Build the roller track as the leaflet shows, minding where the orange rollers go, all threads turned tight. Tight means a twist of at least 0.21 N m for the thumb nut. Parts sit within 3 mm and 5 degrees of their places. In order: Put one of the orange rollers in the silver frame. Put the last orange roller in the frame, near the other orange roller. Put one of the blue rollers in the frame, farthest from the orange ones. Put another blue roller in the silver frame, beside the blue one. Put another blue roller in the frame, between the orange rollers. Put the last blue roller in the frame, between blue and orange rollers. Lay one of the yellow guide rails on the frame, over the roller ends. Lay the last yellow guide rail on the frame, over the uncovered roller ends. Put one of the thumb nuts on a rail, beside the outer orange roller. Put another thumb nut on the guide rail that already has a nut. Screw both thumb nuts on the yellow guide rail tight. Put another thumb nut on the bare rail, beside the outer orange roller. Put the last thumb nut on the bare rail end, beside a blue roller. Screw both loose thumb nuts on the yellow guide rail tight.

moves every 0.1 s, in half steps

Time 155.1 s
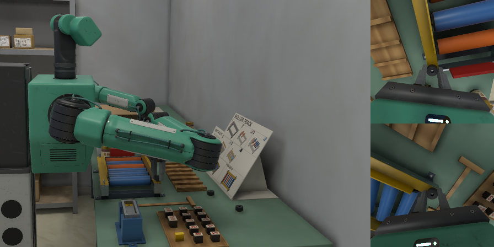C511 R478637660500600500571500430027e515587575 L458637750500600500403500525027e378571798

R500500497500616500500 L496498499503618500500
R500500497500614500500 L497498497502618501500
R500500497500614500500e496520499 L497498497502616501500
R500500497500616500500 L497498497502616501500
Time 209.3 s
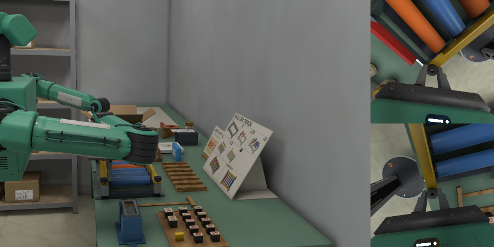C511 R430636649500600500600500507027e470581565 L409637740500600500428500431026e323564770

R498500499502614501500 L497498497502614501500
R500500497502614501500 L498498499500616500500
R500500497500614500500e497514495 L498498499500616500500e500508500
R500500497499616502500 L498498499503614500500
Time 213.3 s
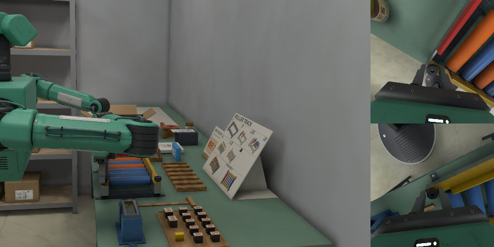C511 R430636649500600500495500600035e471576566 L409637740500600500567500426036e323564770

R498498499500386500500 L500496497500386500500
R498498499500386500500 L498496499500386500500
R500498497501384498500 L497498497500384500500
R500500497501384498500 L497498497500384500500
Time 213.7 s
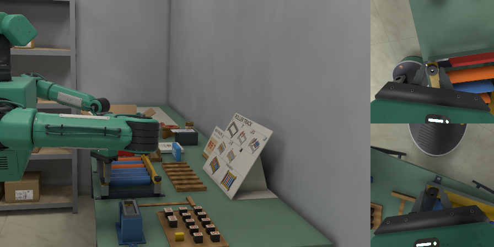C511 R430636649500600500423500564035e471573566 L409637740500600500600500499036e323564770

R498500496500386500500 L497498497498386499500
R497498497500386500500e500484503 L498498499498386499500
R498498499500384500500 L498498499500384500500
R498498499501410498500 L500498497500410500500
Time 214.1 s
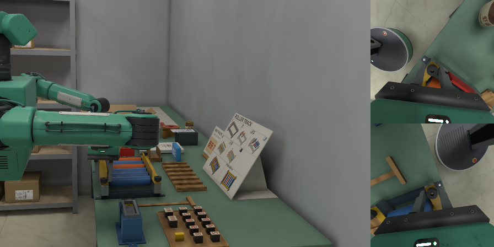C511 R430637649499600500401499489035e471570566 L409637740500600500570500571036e323563770

R498500499500454500500 L500498497500454500500
R500498497500486500500 L500496497500486500500
hold
R500498497500500500465 L497498497500500500465
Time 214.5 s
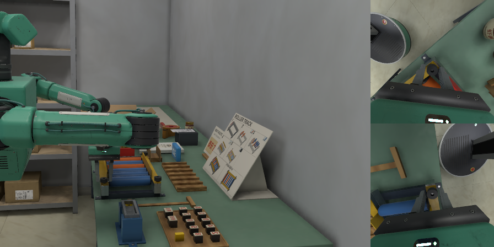C511 R430637649499600500403499477035e471570566 L409637740500600500561500579036e323563770

R498498499 Le503512500
hold
R498498499
hold
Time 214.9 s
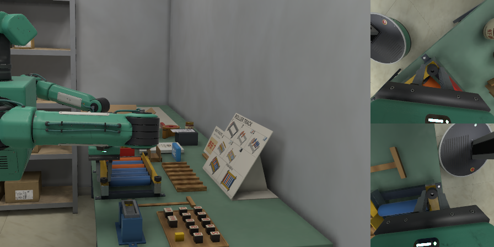C511 R430637649499600500403499477027e471570566 L409637740500600500561500579028e323565770

hold
hold
hold
R498498499501526498500 L498498499500526500500
R498498499501570498500 L498498499500570500500
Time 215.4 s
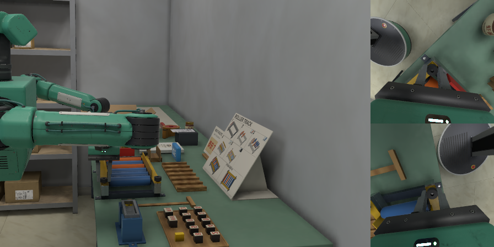C511 R430637649499600500401499490027e471570566 L409637740500600500571500571027e323565770

R498498499500602500500 L498498499500602500500
R498498499500612500500 L498498499502612501500
R498498499500614500500 L497498497502614501500
R498498499500614500500 L497498497500614500500
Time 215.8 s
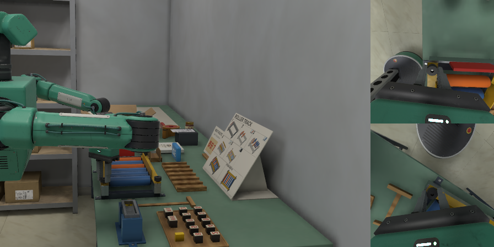C511 R430637649500600500423500564027e471572566 L409637740500600500600500498027e323565770

R498498499500616500500 L497498497500614500500
R498498499500616500500 L497498497501616498500
R498498499500614500500 L497498497501616498500
R500498497500614500500 L497498497500614500500
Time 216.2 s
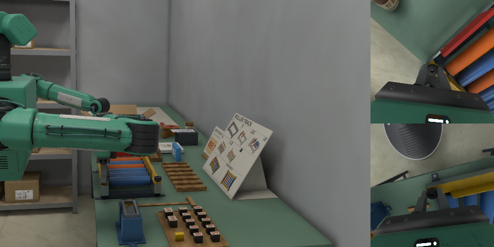C511 R430637649500600500495500600027e471574566 L409637740500600500567500426027e323564770

R500498497500616500500 L497498497502614501500
R500498497499616502500 L497498497502616501500
R500498497500616503500 L497498497502616501500
R500498497500616500500 L497498497500616500500
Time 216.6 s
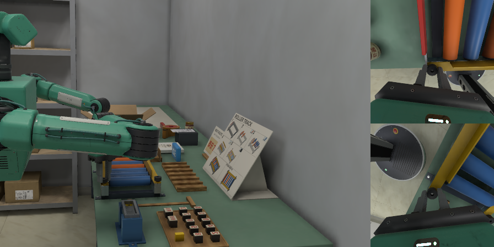C511 R430637649499600500562500578027e470578565 L410637740500600500501500400027e323564770

R500498497500614500500 L497498497500614500500
R500498497500614500500 L497498497503614500500
R500498497500616500500 L497498497503616500500
R500498497500616500500 L497498497502616501500
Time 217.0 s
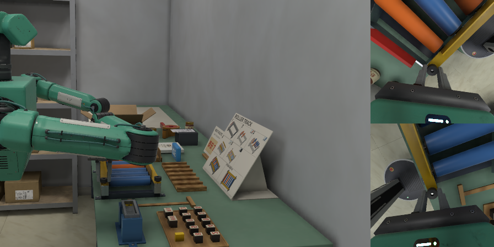C511 R430637649500600500600500497027e470581565 L409637740500600500421500439027e323564770

R500498497499616502500 L497498497502616501500
R500498497499614502500 L498498499500614500500
R500498497500616500500 L498498499500616500500
R500498497500616500500 L498498499500616500500
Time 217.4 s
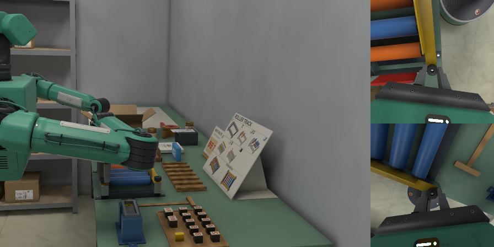C511 R430637649500600500566500425027e469585565 L409637740500600499401500517027e323564770

R500498497500616500500 L498498499503616500500
R500498497500614500500 L498498499503614500500
R500498497500616500500 L498498499501616498500
R500498497500616500500e496514499 L498498499500616500500e500508500
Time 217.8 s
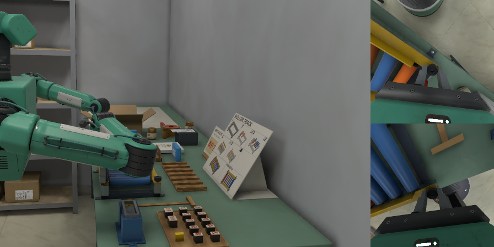C511 R430637649500600500490500401027e469590565 L409637740500600500445500583027e323564770

R500498497500614500500e493524502 L498498499502616501500
R500498497500614500500 L498498499503618500500
R500498497499590502500 L498498499503592500500
R500498497499548502500 L498498499500548500500
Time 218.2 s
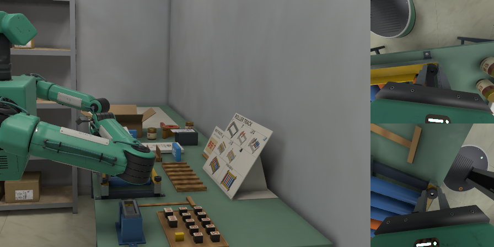C511 R430637649499600500428500430027e467595565 L409637740500600500512500599027e323565770

hold
hold
hold
R500498497500500500510 L498498499500498500510
R500498497500500500508 L498498499500498500509
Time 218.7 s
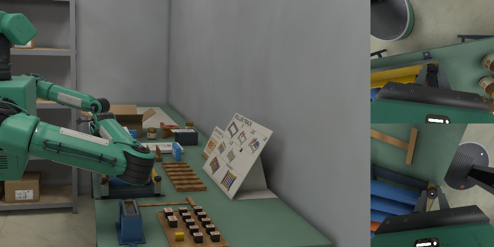C511 R430637649499600500426500432026e467595565 L409637740500600500514500599032e323565770

hold
hold
R497500497500474500500 L497498497500478500500
R497500497500430500500 L498498496500438500500
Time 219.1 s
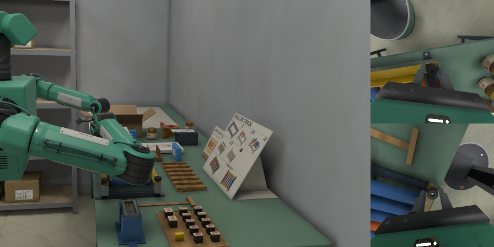C511 R430637649499600500431500428034e467595565 L409637740500600499508501600036e323564770

R498498499501398498500 L498498496500408500500
R498498499501386498500 L500498497500396500500
R498498499500384500500 L498496499500394500500
R497498497500384500500 L498496499500394500500
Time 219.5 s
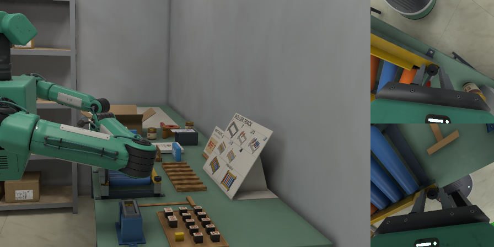C511 R430637649499600500500500400034e468590565 L409637740500600500442500582036e323564770

R498498499501384498500 L498498499500394500500
R498498496501384498500 L500498497500394500500
R500498497500384500500 L498498496500394500500
R498498499500384500500 L497498497498394499500
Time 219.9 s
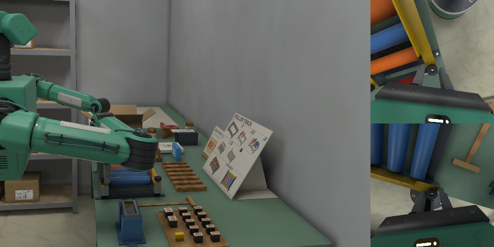C511 R430637649500600500574500433034e469585565 L409637740500600500402500519036e323565770

R498498499500386500500 L498498499498394499500
R497498497501386498500 L498496499500396500500
R498498499503384500500 L500498497500396500500
R498498499502384501500 L500498497500394500500
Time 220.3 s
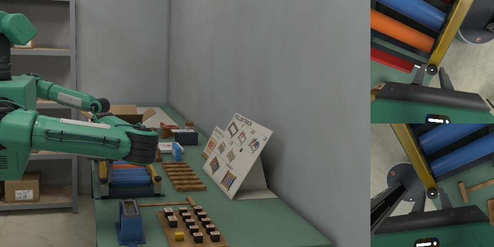C511 R430637649500600500600500509034e470581565 L409637740500600500415500447036e323564770

R500498497500386500500 L498498499500394500500
R500498497501384498500 L497498497500394500500
R497498497501384498500 L497498497500394500500
R497498497500384500500 L498496499500394500500
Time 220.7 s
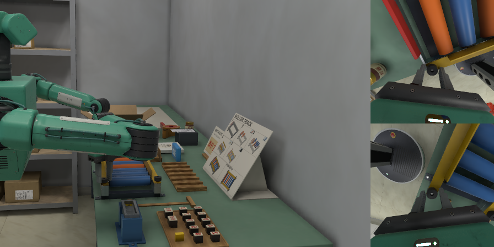C511 R430637649500600501561500579034e470577565 L409637740500600500475500403036e323564770

R498498499500384500500 L498496499500394500500
R498498499500384500500 L500498497500394500500
R498498499501384498500 L500498497500394500500
R500498497501384498500 L498498499500394500500
